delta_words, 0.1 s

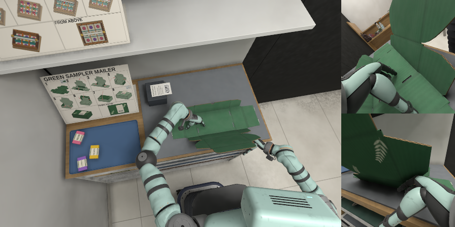R 371 1012 240, -76 64 -12, -23 -9 97, 55, tips 13 -11 103, 13 78 106, 5 37 62. L 141 1041 346, 4 98 -20, -99 1 -16, 62, tips 13 12 103, 13 -88 104, 5 -37 62. Base. Camera 1060, 0 93 38, 100 0 0

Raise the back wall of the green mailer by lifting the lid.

R down 1 away 1 tipaway 0 open 1t500500500i500500500m500500501 L left 2 down 10 near 1 tipaway 0 close 15t496487503i500515503m500501500 B500500500
